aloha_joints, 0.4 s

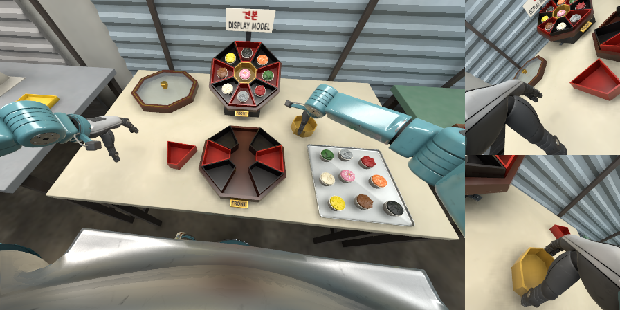R joints 74 30 -85 72 36 -70 82, 630 -240 29, 0 0 -100, 88 -48 0, 87, tips 15 -3 124, 21 99 125, 4 99 125. L joints 109 93 -122 127 51 -46 47, 407 391 102, 0 0 -100, -100 4 0, 96, tips 15 12 123, 21 -105 124, 4 -105 125. Torso joints 337. Base. Head 6 57. Camera 127 8 529, 54 6 -84, 11 -99 0
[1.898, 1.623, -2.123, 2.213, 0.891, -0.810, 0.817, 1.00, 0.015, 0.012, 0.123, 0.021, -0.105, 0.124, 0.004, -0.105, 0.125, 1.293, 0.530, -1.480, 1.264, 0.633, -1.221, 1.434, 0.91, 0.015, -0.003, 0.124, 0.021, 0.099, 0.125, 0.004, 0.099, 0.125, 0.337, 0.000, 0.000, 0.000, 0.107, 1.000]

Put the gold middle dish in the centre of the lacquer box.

[1.900, 1.626, -2.120, 2.215, 0.895, -0.813, 0.813, 1.00, 0.015, 0.012, 0.123, 0.021, -0.105, 0.124, 0.004, -0.106, 0.125, 1.370, 0.566, -1.479, 1.355, 0.692, -1.305, 1.426, 0.75, 0.016, 0.031, 0.124, 0.020, 0.075, 0.127, 0.004, 0.088, 0.125, 0.336, 0.000, 0.000, 0.000, 0.107, 1.000]
